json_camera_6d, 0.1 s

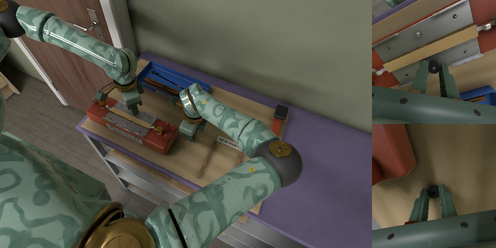R 23 40 814, -1 54 84, 46 -75 48, 20. L -183 -54 790, -1 53 85, -45 -76 47, 21. Base. Camera 739, 1 -53 -85
{"right": {"position": [0.023, 0.040, 0.814], "rotation": [-0.890, -0.391, 0.235, 0.456, -0.749, 0.481], "gripper": 0.020}, "left": {"position": [-0.183, -0.054, 0.790], "rotation": [-0.895, 0.370, -0.249, -0.446, -0.760, 0.472], "gripper": 0.021}, "base": [0.000, 0.000, 0.000]}

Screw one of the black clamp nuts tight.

{"right": {"position": [0.022, 0.040, 0.814], "rotation": [-0.890, -0.390, 0.235, 0.455, -0.750, 0.480], "gripper": 0.000}, "left": {"position": [-0.184, -0.054, 0.790], "rotation": [-0.999, -0.050, 0.011, 0.048, -0.845, 0.533], "gripper": 0.000}, "base": [0.000, 0.000, 0.000]}
